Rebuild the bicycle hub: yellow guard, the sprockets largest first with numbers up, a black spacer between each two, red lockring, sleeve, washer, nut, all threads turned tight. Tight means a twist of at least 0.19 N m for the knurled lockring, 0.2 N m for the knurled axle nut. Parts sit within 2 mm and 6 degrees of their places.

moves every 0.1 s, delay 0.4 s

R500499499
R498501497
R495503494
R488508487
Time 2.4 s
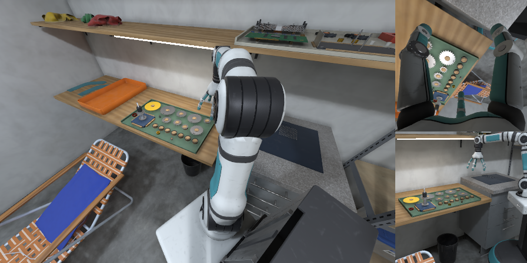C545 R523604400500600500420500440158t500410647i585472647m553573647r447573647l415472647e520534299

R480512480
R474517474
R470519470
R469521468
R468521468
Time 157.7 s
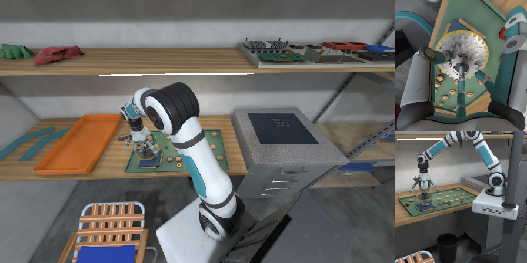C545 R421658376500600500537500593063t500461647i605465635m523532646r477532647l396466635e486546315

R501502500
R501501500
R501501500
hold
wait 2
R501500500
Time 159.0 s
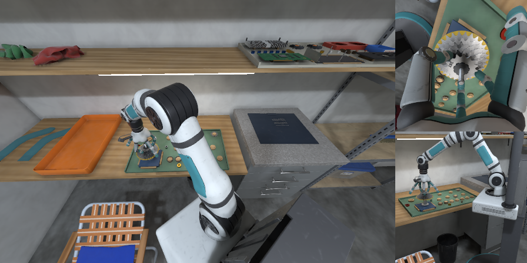C545 R421660376501600500538500593063t500461647i605465635m523532646r477532647l396466635e485546316

Rt500499500m501501500r499501500
Rt500499500m501501500r499501500
Rt500496500i503499498m503503500r497503500l496499497
Rt500494500i505499496m504505500r497505500l494498496
Ri506499495m503504500
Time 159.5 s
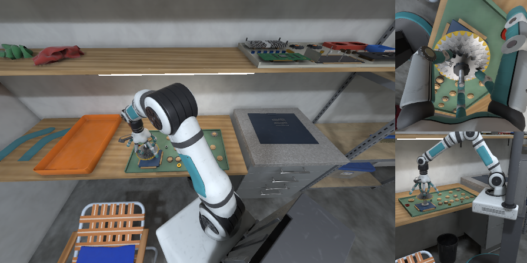C545 R421661376501600500538500593065t500460647i605465635m524533647r476533647l396466635e485547316

Ri504499496m501502500l496499496
Ri503499497
Rl498500498
Rl498499498
Rl498499498
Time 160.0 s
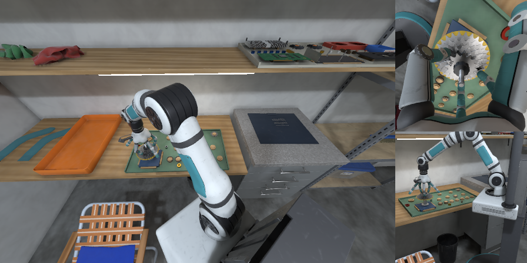C545 R421660376501600500538500593076t500454647i610464631m527537647r473537647l389464631e485547316

Rl497499498
Rl496499496
hold
Rt500503500m499498500r501497500
R502494499t500506500m497496500r503495500
R504487499t500509500m495493500r505492500
R511477499t500508500m494491500r507491500
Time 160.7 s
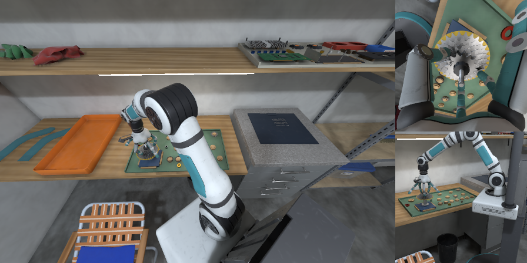C545 R421660376501600500538500593077t500453647i612464629m527538647r473538647l390464631e485547316

R520472499500501500500t500506500m497496500r504495500
R534476499t500505500m497496500r503496500
R545485498500502500500t500504499m498497499r502497499l501500501
R551494498t500510496i498501502m494493497r506492496l504501504
R552499497500501500500t500501500i501500500m499498500r501499500l500500501
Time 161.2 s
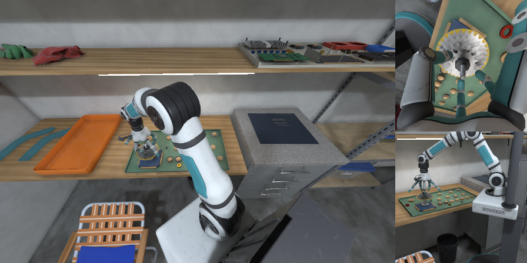C545 R424654376500600500538500593058t500463647i612464629m522530647r478530647l387463629e490543312

R552503497
R552507497500501499500
R550512498l499500499
R547518498500501499500
R537529498500502500500
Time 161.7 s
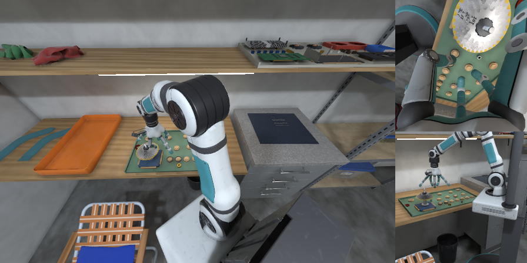C545 R445649375500600500540500592043t500471645i612464630m518525645r483524645l389464630e501537306

R526540498l498499498
R513545499
R503544500500501499500
R493536500l499500499
R487525500501501500500
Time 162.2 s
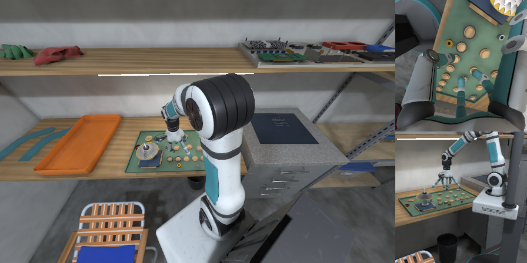C545 R469658374500600500542500591049t500467647i613464629m519526647r481526647l389464631e509535302

R487513500
R491506499
R496501499l498499498
hold
R501499500
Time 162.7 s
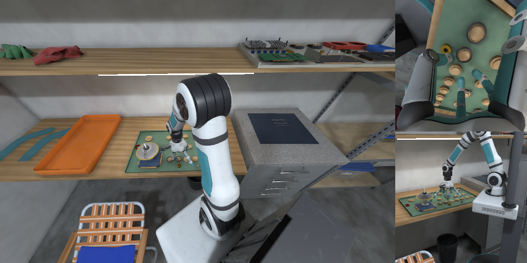C545 R470679374501600500544500590049t500467647i613464629m519526647r481526647l388464630e502540315

Rl499500499
R501500500
R501503500
R501507500
R501512500
R501515500
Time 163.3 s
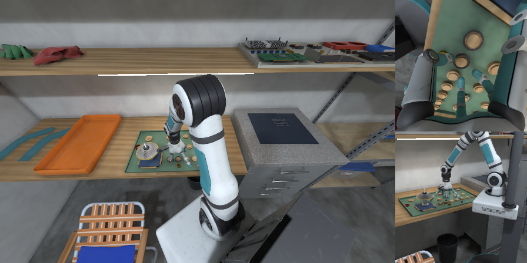C545 R467680374500600500544500590049t500467647i613464629m519526647r481526647l387463629e500541316

R501513499
R501508499
R501503499
hold
Rt500502500m499499500r501498500
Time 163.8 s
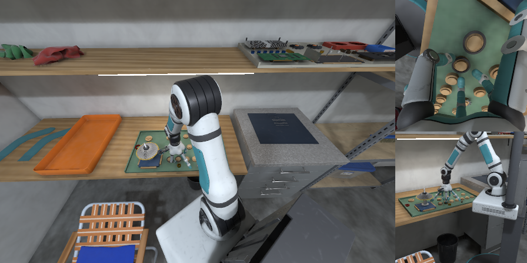C545 R467685374500600500544500590049t500467647i613464629m519526647r481526647l387463629e498543319

Rt500505500m497496500r503495500
Rt500506500m495493500
Rt500506500m497496500r504495500
Rt500503500m497496500r504495500
Rt500503498i499500500m498498498r502497498l501500501
Rt500505497i497501503m497497498r503496497l505501504
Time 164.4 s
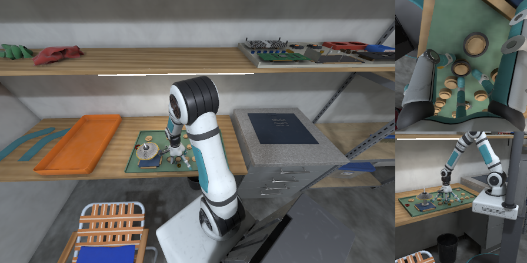C545 R467688374500600500544500590046t500469647i613464629m519525647r482525647l387463629e498544321

R501498500i495501504r502497497l506502505
R501497500t500504498i497501503m498498499l506502505
R501494500r502497499l506502505
R501492499i497501502m499498499l506502504
R501489499t500504499i498500501
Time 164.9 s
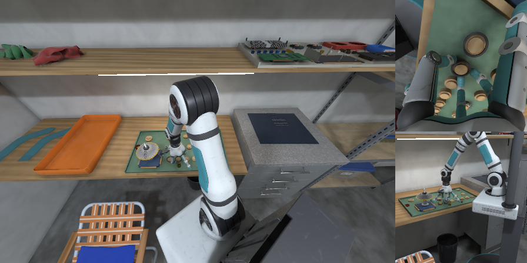C545 R467688374500600500544500590039t500472647i610465632m516522647r484522647l390464631e498544321

R501487499
R501487500i497501502
R501489500
hold
hold
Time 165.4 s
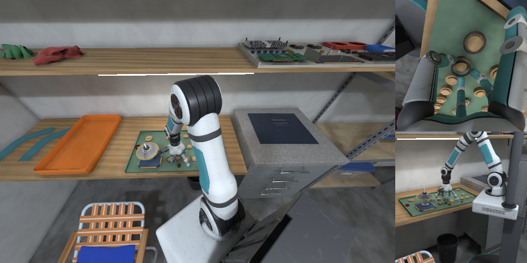C545 R467684374500600500544500590039t500472647i605466635m516522647r484522647l398467638e499543319

R501499499
hold
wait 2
R501493500
R501485500
R501472500
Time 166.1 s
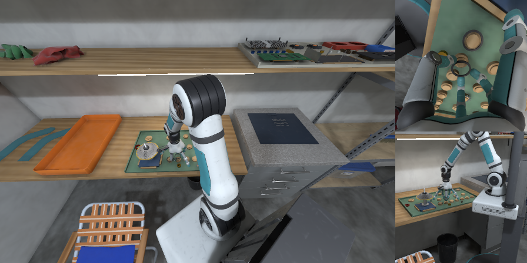C545 R467680374500600500544500590039t500472647i603467637m517522647r484522647l398467638e500541316

R500460499
R497451500
R492449500i499500501m498497499l500500501
R481453501i498501502l501500501
R469460501t500505498i497501502r503496498l502501502
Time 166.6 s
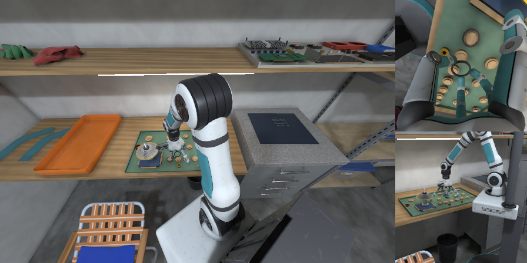C545 R467672374500600500544500590039t500472647i603467637m517522647r484522647l398467638e503539312

R459471502l503501502
R452481503l503501502
R448490503i498501501
R448496502
R451499502
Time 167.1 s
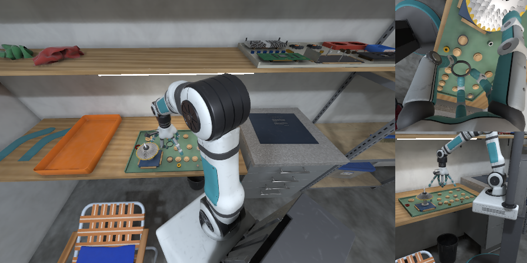C545 R456648375500600501544499590039t500473647i600467639m516522647r484522647l399467639e507535301

R456500502
R467507502t500504498r502496498
R479515501
R491523500
R498526500i502499499r502497499l499500499
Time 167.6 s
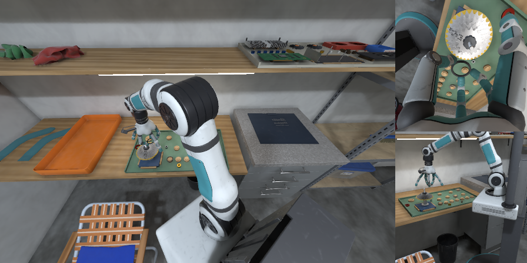C545 R427644376501600500544499590039t500473647i598468640m517522647r484522647l401468640e492541310

R501521500t500504499l498499499
R502513500i502499498
R502505499i501499499l498499499
hold
hold
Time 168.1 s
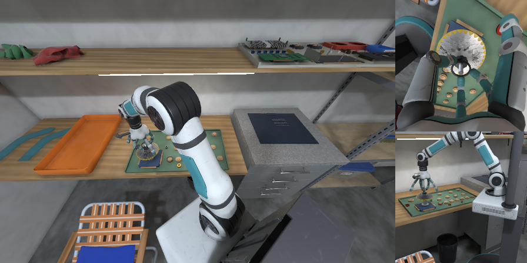C545 R420655376501600500544500590039t500473646i599468640m517522647r484522647l401468640e487545314

hold
R501500501
R501501501
R502502500
R502502500
R502502500
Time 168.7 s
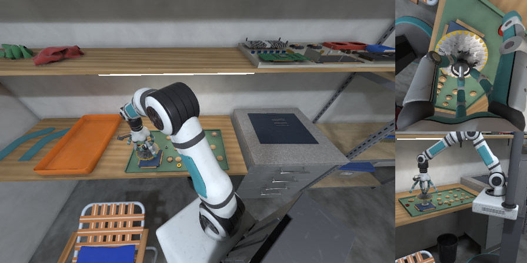C545 R420657376500600500544500590039t500472647i601467638m516522647r484522647l399467639e486546315

R501502500
R501502499
R501502499t500503499i501500500m499498499r501498499
Rt500501500i501500500m500499500r500499500
Rt500499500i499500500m500501500r500501500
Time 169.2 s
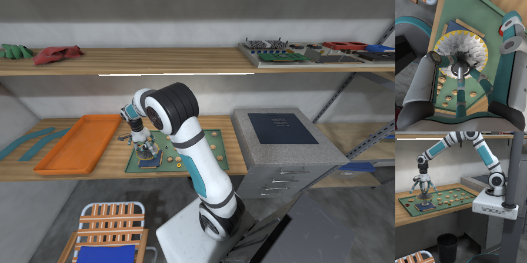C545 R421659377500600500544500590039t500472647i601467638m516522647r484522647l399467639e485546315

Ri499500500m501501500r499501500
Rt500499500m501501500r499501500
Rt500498500m501501500r499501500
Rt500496500m502503500r498503500
Rt500492500i504499498m504506500r496506500l496499497
Rt500492500i508498495m505507500r495507500l492498494
Rt500493500i509498493m504506500l491497493
Rt500499500i507498494m503505500r497504500l492498494
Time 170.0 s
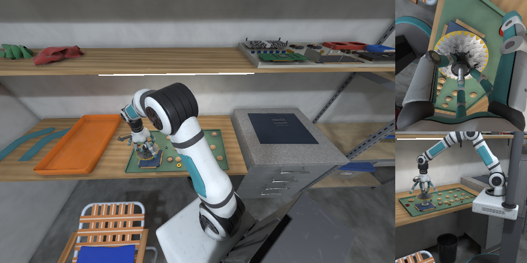C545 R420659377500600500544500590042t500471646i601467638m517523646r483523646l399467639e485546316

Ri504499496m500501500r499502500l495498495
Rt500505499i503499497m497496499r502497499l499500499
Rt500501500i504499496m500500501r500499500l498499498
Rm500501500r499500500l497499497
R502498500t500501500i504499496m500501500r500500501
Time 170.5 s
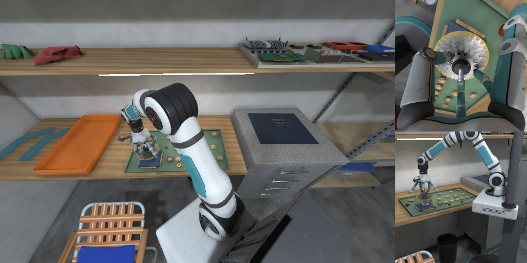C545 R420660376500600500544500590058t500464646i609465633m522530646r478530646l389464631e485546316

R502493501500499500500t500499500m500500499r500501500l497499497
R504486502500498500500t500496500m502502500r499502500
R512480505500496500500t500493500m503504500r498504500
R523479510500494500500l497499497
R535488517500493500500r498502500
R544499521499494500500
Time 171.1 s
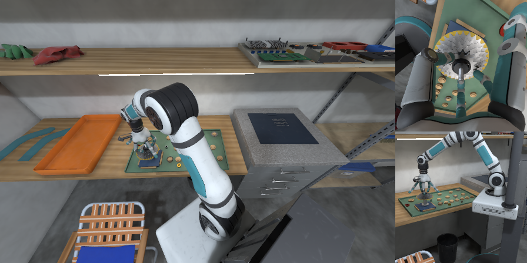C545 R421659377500600500543500590055t500466646i609465633m521529646r478529647l390464632e485546315

R548507523499494500500
R548510523500494500500
R548510523501493500500
R548510523501493500500
R548510523500494500500
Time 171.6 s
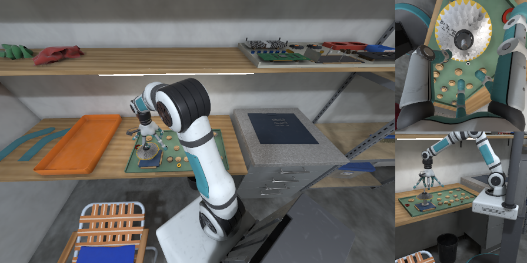C545 R434652384500600500534500594066t500459646i609465633m524533646r476533646l389464631e493543315

R548511523500494499500
R548511523500494499500
R548511523501494500500
R548511523501494500500
R548510522500493499500
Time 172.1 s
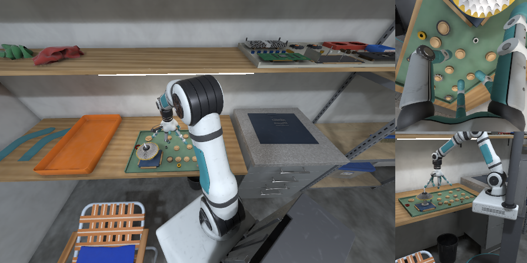C545 R462659397499600499521501598066t500459646i609465633m524533646r476533646l389464631e502543321

R548510523500493499500
R548511523501494500500
R547511522501494500500
R547510523501494499500
R547510523500494499500
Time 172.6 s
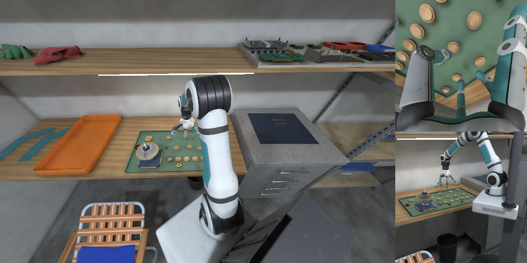C545 R485664409500600499510501599066t500459646i609465633m524533646r476533646l389464631e507545327

R547511522500494499500
R546511521501494500500
R543512520501493500500
R535514516500493499500
R525515512500494499500
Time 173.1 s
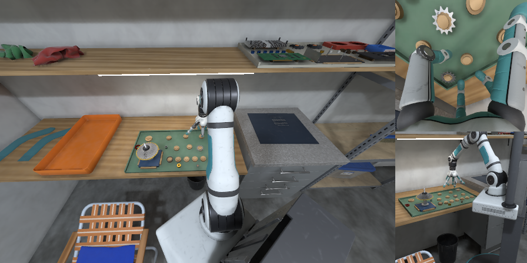C545 R510670422500600499498501600066t500459646i609465633m524533646r476533646l389464631e516551337

R514513507501495500500
R506509502501497500500
R502504499
hold
hold
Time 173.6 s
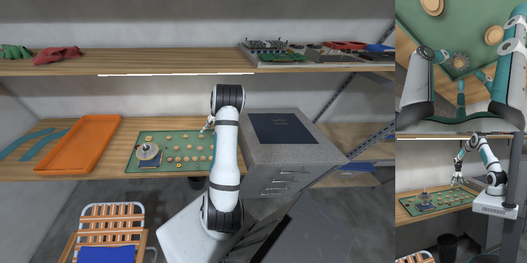C545 R530678432500600499486501599066t500459646i609465633m524533646r476533646l389464631e524560347

hold
hold
hold
R498499499
hold
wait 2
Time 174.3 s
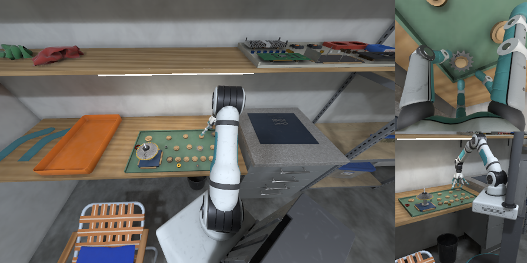C545 R532681432500600500483500599066t500459646i609465633m524533646r476533646l389464631e525562348

R502502498
R503507498
R502512498500501500500
R501515499
R500513499
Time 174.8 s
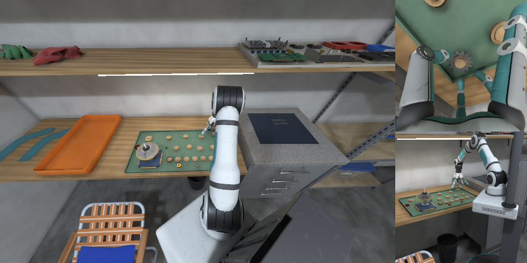C545 R531681432500600500483500599066t500459646i609465633m524533646r476533646l389464631e524561348

R500507499
R500503499
hold
R500499499
Rt500501500m500499500r501499500l498499498
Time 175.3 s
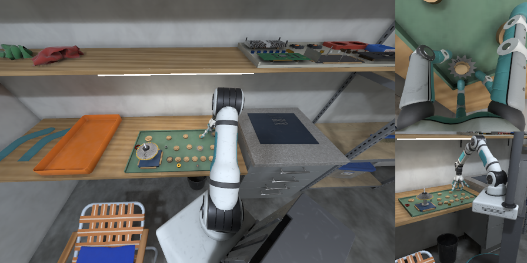C545 R532688432500600500484500599066t500459646i609465633m524533646r476533646l389464631e525564350

Rr501500500
Ri503499497r501499500l500500499
Ri504498496l499500499
Rr499500500
Rt500501500i503499497m499499500r501499500l499500499
Ri501500499
Rt500501500i500501500r501499500l501500500
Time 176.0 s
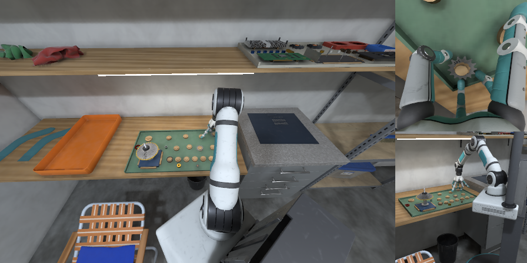C545 R532688432500600500484500599064t500460646i609465633m524533646r477532646l389464631e525565351

Rt500502500i503499497m499499500r501499500l497499497
Rt500501500
Rt500501500i503499497r501499500l496499497
Ri504498496l496498496
Rt500501500i503499497l497499497
Ri504498496l497499497
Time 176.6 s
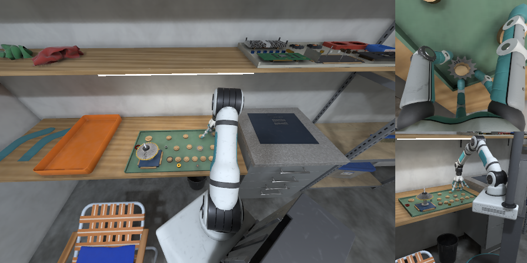C545 R532688432500600500484500599061t500462646i609465633m523531646r478531646l392465633e525565351

Rt500503500m498497500r502497500
Rt500504500l499500499
Ri503499497r502497500
Rt500499500m500501500r500500501
Rt500501500i502500499m499499500r501499500l502501502
R500497499i501500500l504501504
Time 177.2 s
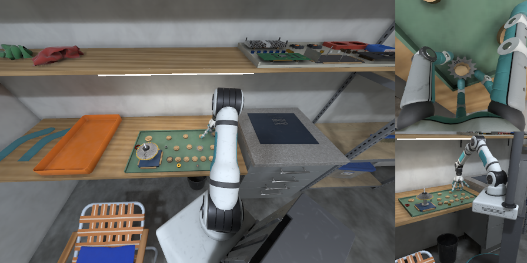C545 R532688432500600500484500599058t500463646i610464632m522531646r479530646l387463629e525565351

R500496499r501498499l505501504
R500494499t500502499i499500501
R500492499l502501501
R500488499l501501501
R500486499
R500486499l501500501
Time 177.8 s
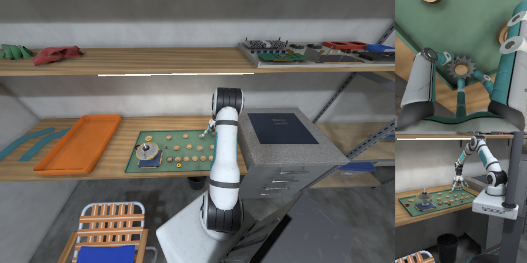C545 R532687432500600500484500599056t500464647i611464631m522530647r479529647l390464632e525564350

R500489499
R500494499
R500497499
hold
hold
